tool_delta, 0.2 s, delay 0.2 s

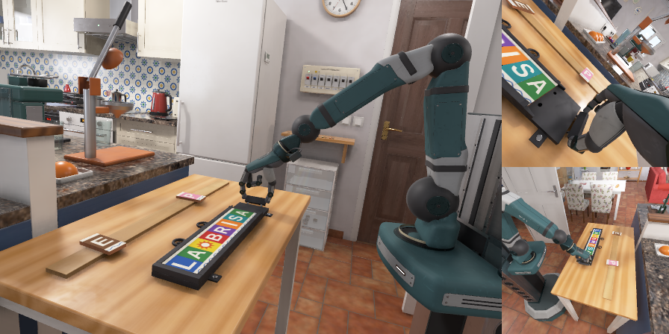R 41 276 856, 0 100 0, -96 0 27, 35, tips 15 12 124, 15 80 125, 6 45 63. Camera 308, 2 22 98, 100 -10 0

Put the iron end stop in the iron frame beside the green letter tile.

R513500498500507507483t501512499i501488499m500500500
